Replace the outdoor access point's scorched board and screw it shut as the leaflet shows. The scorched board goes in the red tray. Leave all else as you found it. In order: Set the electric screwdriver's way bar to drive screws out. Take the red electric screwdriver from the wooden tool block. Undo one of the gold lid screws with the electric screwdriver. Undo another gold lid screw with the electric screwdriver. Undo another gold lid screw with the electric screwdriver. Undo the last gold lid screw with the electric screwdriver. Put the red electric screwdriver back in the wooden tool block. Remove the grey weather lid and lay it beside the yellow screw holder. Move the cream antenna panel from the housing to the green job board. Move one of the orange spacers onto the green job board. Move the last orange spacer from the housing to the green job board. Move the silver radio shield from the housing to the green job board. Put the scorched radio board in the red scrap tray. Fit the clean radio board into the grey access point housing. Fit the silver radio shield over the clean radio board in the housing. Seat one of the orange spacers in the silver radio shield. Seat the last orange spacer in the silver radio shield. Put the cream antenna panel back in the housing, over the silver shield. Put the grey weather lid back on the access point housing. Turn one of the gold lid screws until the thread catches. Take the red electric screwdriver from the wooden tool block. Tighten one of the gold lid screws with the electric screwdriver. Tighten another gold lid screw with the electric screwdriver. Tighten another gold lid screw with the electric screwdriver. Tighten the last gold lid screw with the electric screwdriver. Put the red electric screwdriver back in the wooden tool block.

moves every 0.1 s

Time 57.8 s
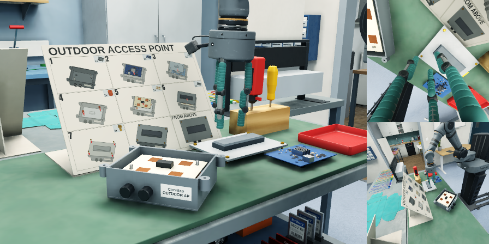C514 R527552461497600500453498588046e560438430

R469501455500509502500
R469502455500509502500
R468502455500509503500
R468502455500509503500e485500473
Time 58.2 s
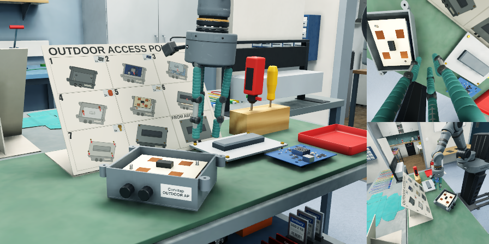C514 R513553441493600502466496594035e552437417

R468501455500509502500
R471501459500508502500
R475501465500507502500
R484501476500505502500
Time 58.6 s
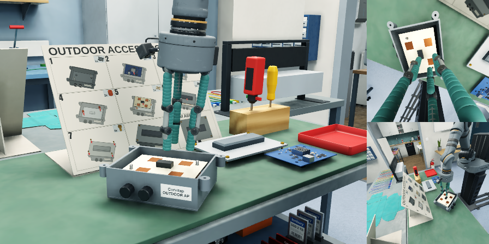C514 R500554424491600504478495597035e545438405

R493500490
hold
hold
hold
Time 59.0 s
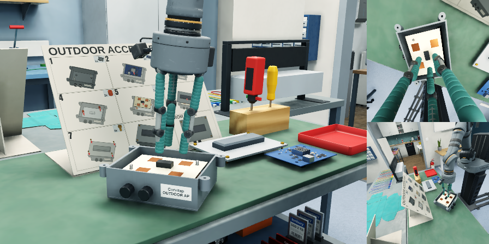C514 R498554421490599504480494598035e545438403

R500510500
R500520500499500500500
R500520501
R500513501
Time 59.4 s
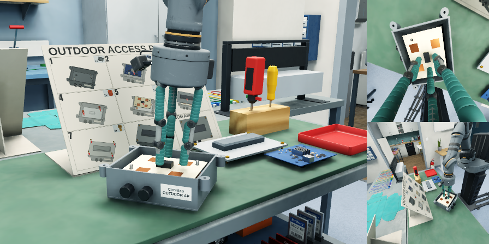C514 R498560421491600503480495598035e541441405

R501506500500500501500
hold
hold
R500501500500500500477
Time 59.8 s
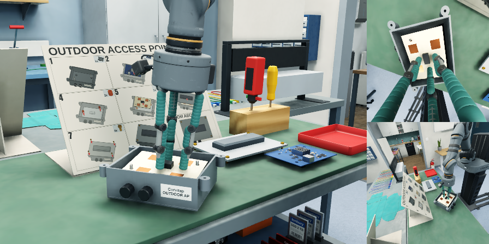C514 R499561421490599503480495598035e540442405

hold
R500501500
hold
hold
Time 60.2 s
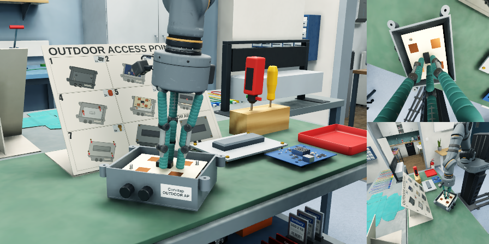C514 R499562421490599503480495598020e540442405

hold
hold
R500501501500500500492
hold
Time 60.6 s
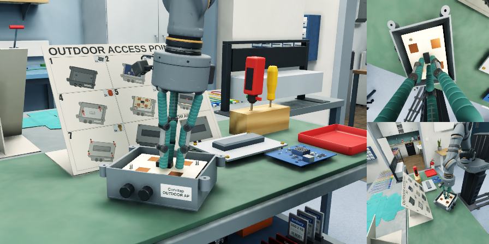C514 R499562421490599503480495598019e540442405

hold
hold
hold
R500489501
R499477500
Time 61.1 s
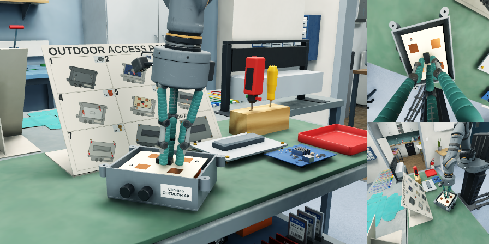C514 R498558421490599502480496598019e541441405

R494470494
R487472484
R476484471
R467498460499500500500
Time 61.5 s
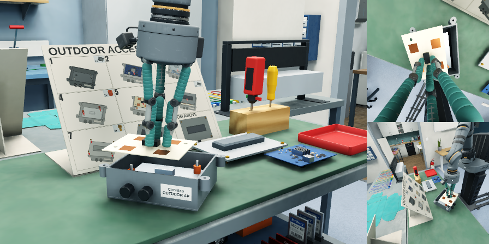C514 R491549412490599503480495598019e544438399

R464504456
R464505456499499501500
R465507458499499501500
R468512461499500501500
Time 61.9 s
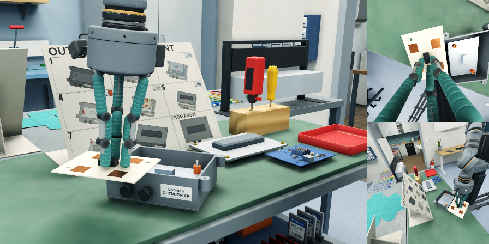C514 R475552394491600501480497598019e533446389

R476524472
R486535484
R494538494
R499536500
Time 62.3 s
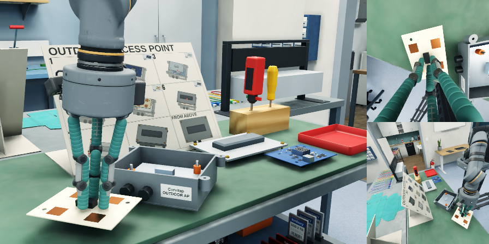C514 R470567387490600501480497598019e524456383

R500527501499500501500
R501517501
R501507502
R501502501
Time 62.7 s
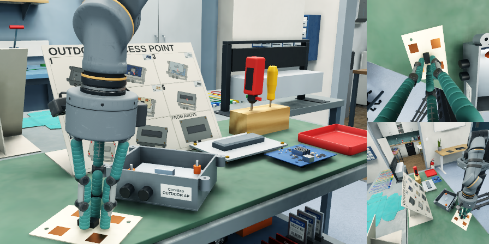C514 R470573387490599500480497598019e521460384

hold
hold
R500500500500500500517
hold
hold
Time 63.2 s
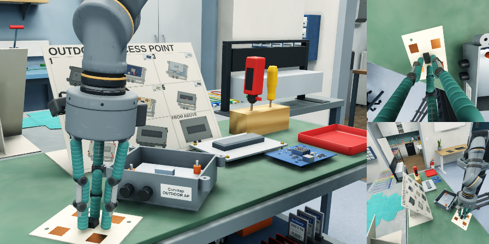C514 R470573387490599501480497598028e521460384

hold
hold
hold
R500493500
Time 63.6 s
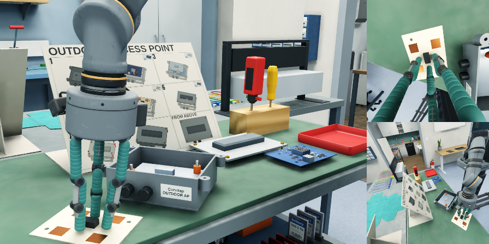C514 R470573387490599500480498598035e521460384

R500478500
R500464501
R502456502
R505461505500497500491
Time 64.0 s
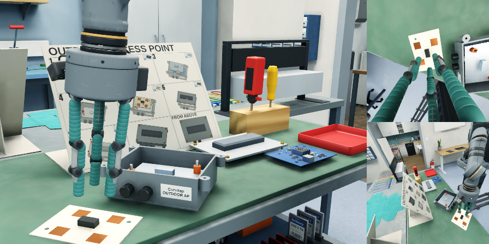C514 R470557388489599500479497598036e526452384

R510474509500493499500
R516487514501488498500
R521496519501484498500
R523500522501482498500
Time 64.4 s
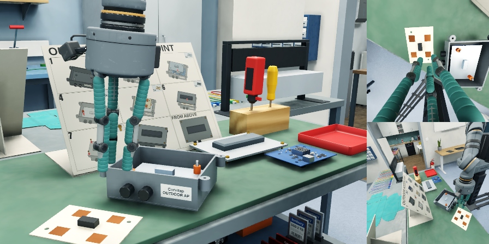C514 R478552395491600500460497592027e533446388

R524502523501482498500
R524503523501482498500
R524503522501482497500
R525502523501482497500
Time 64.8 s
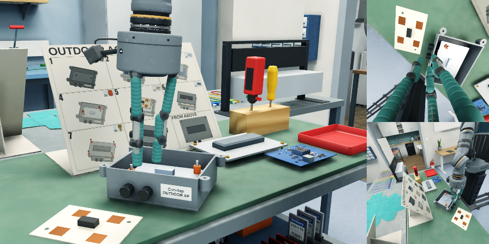C514 R489553405494600499436497577027e537442396

R525502523501482498500
R524502523501482498500
R524502523501482498500
R525502523501483498500
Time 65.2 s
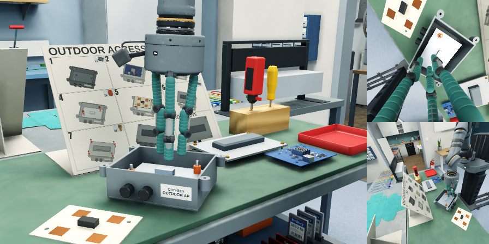C514 R500554415497600499417498556027e543440403

R525502523501483498500
R524502522501483498500
R522503520501483498500
R516502515501488498500
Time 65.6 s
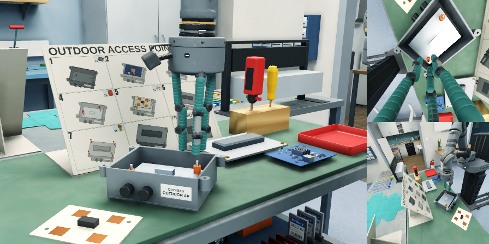C514 R510555424499600500406499533027e548438409

hold
R501500501500499499500
R500500500
hold
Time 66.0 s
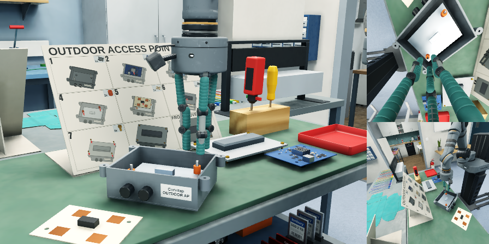C514 R511555425500600500405500531027e548438410

hold
R500510500
R500520499
R500522499
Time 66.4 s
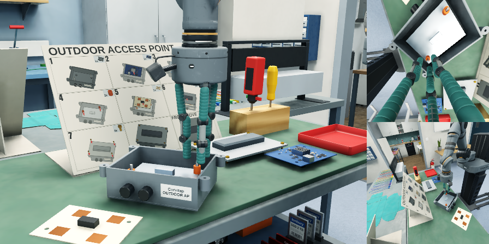C514 R511561425500600500405500531027e545440411

R500518500
R501513500
R501510500
hold
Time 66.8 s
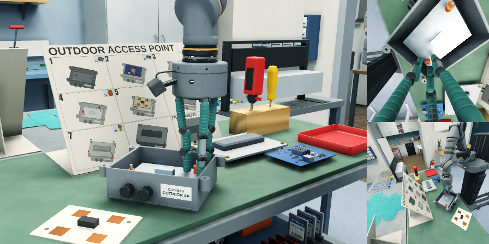C514 R511566425500600500405500531027e542443413

R499502500
hold
R500500500500500500480
hold
hold
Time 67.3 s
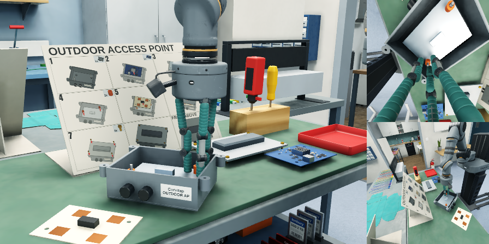C514 R511566425500600500405500531021e541443413

hold
hold
hold
hold
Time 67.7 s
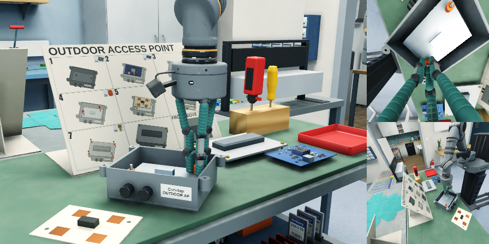C514 R511566425500600500405500531013e541443413

hold
hold
hold
R501488500
R501476500
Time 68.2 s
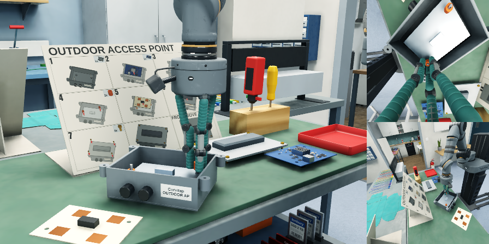C514 R511563425500600500405500531012e543442412

R501470501
R501470504500500500500
R500477519
R501488535
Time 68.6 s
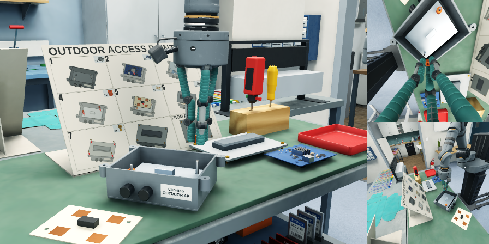C514 R512552430500600500405500531012e550437412

R502502546
R502514547
R502527534
R501536518
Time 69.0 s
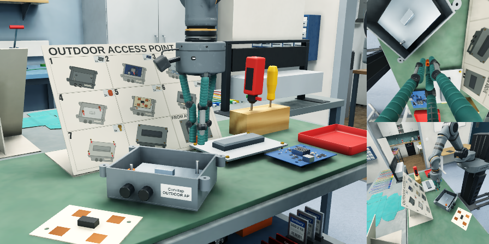C514 R513560447501600499405501531012e548442425

R499538507
R499535502
R500526500
R500516499
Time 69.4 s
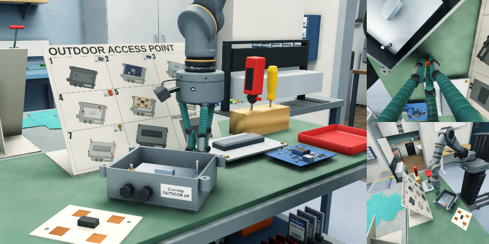C514 R513573448500600500405500531012e541450430

R500507499
hold
hold
R500500500500500500515
hold
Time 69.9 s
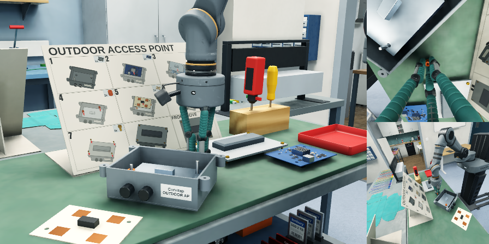C514 R513575448500600500405500531012e541451430

hold
hold
hold
hold
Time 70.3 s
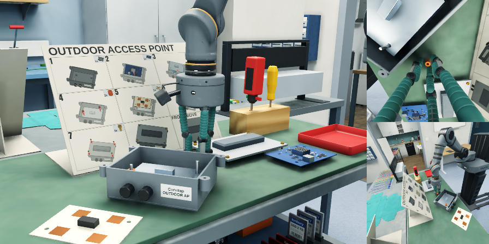C514 R513574448500600500405500531027e541451430

R500498500
R500485500
R500470500
R500459499
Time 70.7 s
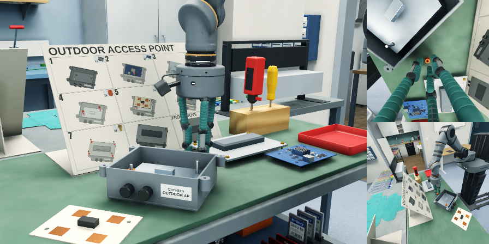C514 R513568448500600500405500531027e544447428

R499456498
R495466494500504499500
R490480491500509499500
R485491487499513499500
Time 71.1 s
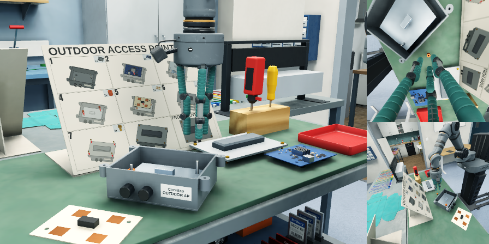C514 R511553446500600500407500538027e549441423

R482497485499516500500
R482501483500518500500
R481502482500519500500
R480502482500518500500
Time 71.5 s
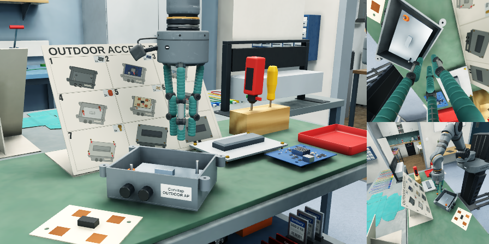C514 R503553439500600500421500561027e544442418

R480502483500518500500
R481503482500518500500
R480502482500518501500
R480502482500518501500
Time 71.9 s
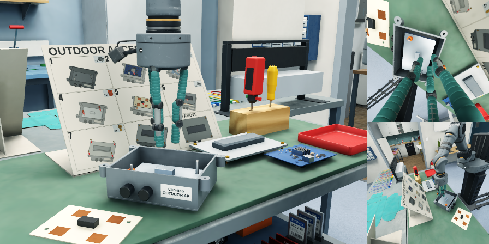C514 R494554431500600500441500580027e538446412

R481502482500518500500
R481502482500518500500
R480502483500518500500
R481502483500517500500
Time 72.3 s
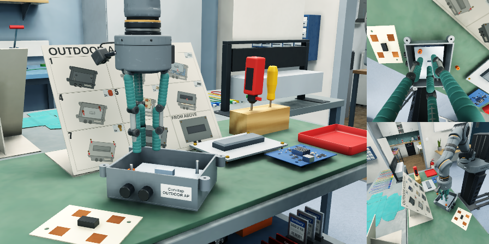C514 R485554423501600500465500594027e532450407

R483502485500515501500
R490501491500510501500
R497500497
R500500500
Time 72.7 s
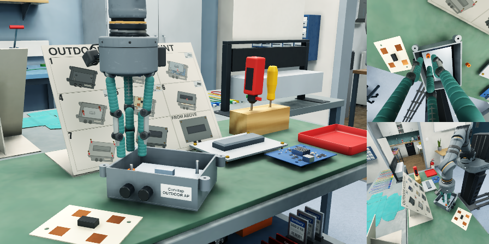C514 R480555419500600500480500598027e529452404

hold
R500502500
R499510500
R499518501
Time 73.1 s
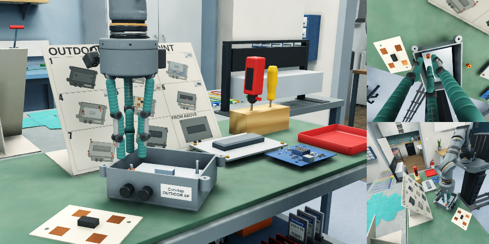C514 R480557419500600500480500598027e529453404

R499521502
R499519502
R500514501
R501510500
